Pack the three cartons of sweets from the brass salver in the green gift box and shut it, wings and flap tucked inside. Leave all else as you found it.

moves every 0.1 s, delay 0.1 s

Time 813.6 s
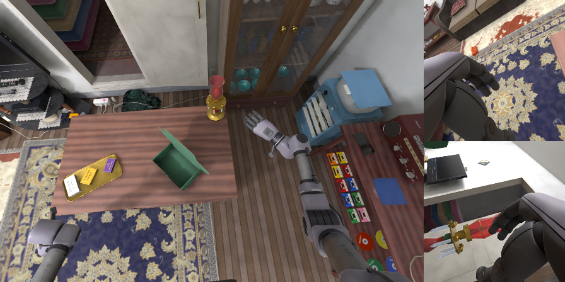C569 R549689347470550581419442506049t515514624i523579625m505579625r486579622l465580609e582645235 L336715217508600498585495552062t515492625i524415626m505415625r486414622l464415609e388623169

R500498500500499499500 L473502465500472504500
R500500500 L478502469500476504500
L483501476500480503500
L487501481500484503500
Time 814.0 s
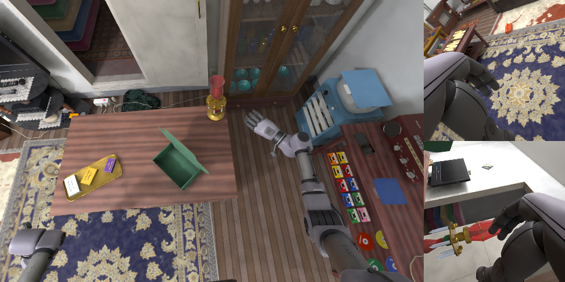C569 R549688347470550581418443504049t515514624i523579625m505579625r486579622l465580609e583645234 L325716203502600500559499581062t515492625i524415626m505415625r486414622l464415609e384620172

L491500488500490502500
L496500493
hold
hold
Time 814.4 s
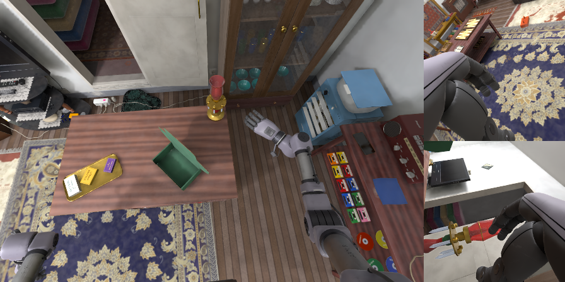C569 R549688347470550581418443505049t515514624i523579625m505579625r486579622l465580609e583645234 L322716199500600500548500587062t515492625i524415626m505415625r486414622l464415609e383620174

hold
B499503494
B496509482
B492516467
B489523453
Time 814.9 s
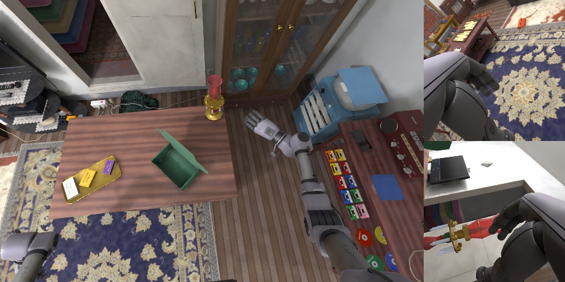C568 R553687352470550581418443505049t515514624i523579625m505579625r486579622l465580609e587644240 L326715205500600500549500587062t515492625i524415626m505415625r486414622l464415609e388619178

B487529441
B486533433
B485536428
B485538425
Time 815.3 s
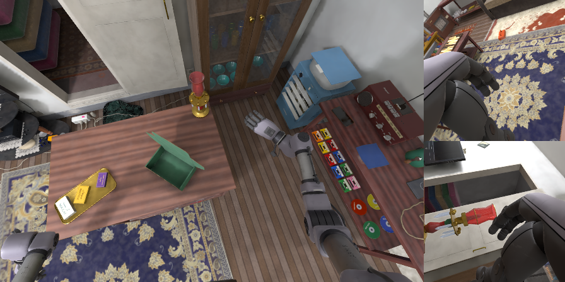C569 R546689342471550582418443506049t515514624i523579625m505579625r486579622l465580609e578645232 L315716199500600500550500586062t515492625i524415626m505415625r486414622l464415609e379621171

B485538424
B486535429
B487530438
B489525448
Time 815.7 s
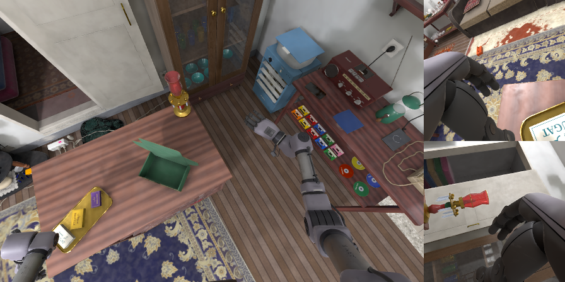C569 R550688345472550582418443507049t515514624i523579625m505579625r486579622l465580609e582644234 L319716203500600500551500586062t515492625i524415626m505415625r486414622l464415609e382620175

B491519461
B494513475
B498506489
hold
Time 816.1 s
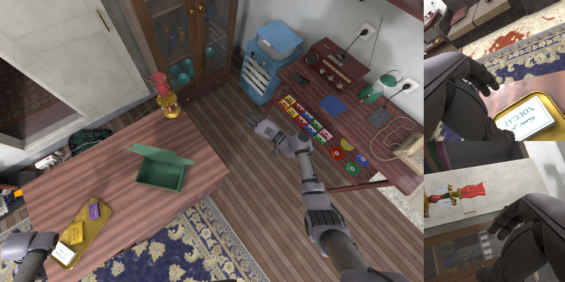C569 R548688350469550581418443504049t515514624i523579625m505579625r486579622l465580609e583645239 L322716201500600500548500588062t515492625i524415626m505415625r486414622l464415609e384620177

hold
hold
hold
hold
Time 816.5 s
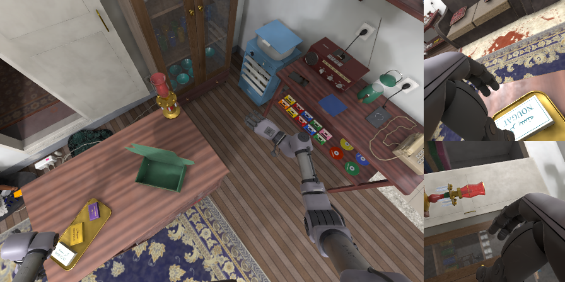C569 R548688351469550581418443504049t515514624i523579625m505579625r486579622l465580609e583645239 L322716201500600500548500588062t515492625i524415626m505415625r486414622l464415609e384620177

hold
R500502500 L500502500
R500509500e500509500 L500509500e500509500
R500517500e500518500 L500518500e500518500
R500524500e500523500 L500524500e501524501
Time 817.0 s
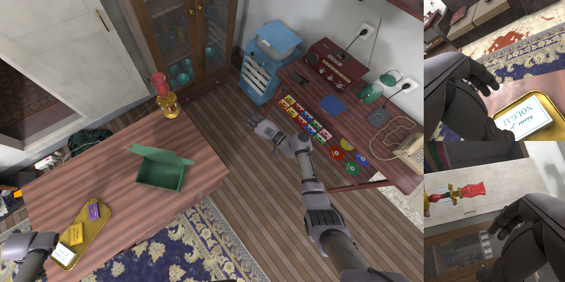C569 R548690351469550581418443504049t515514624i523579625m505579625r486579622l465580609e583646239 L322717201500600500548500588062t515492625i524415626m505415625r486414622l464415609e384622177

R500524500e499521502 L500524500e502525502
R500523500e500521501 L500523501e501523501
R500516500e501521498 L500516500e497515497
R500508500e501513498 Le496507496
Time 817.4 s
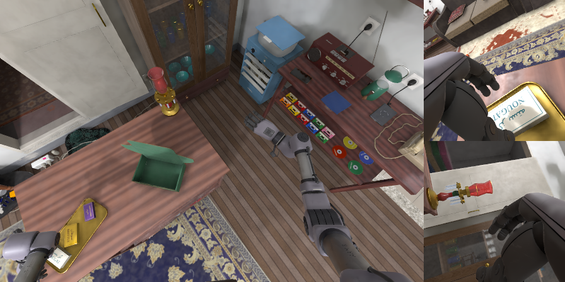C570 R548692344471550581418443505049t515514624i523579625m505579625r486579622l465580609e581647231 L320720198500600500549500587062t515492625i524415626m505415625r486414622l464415609e382624173

hold
L500500500
hold
hold
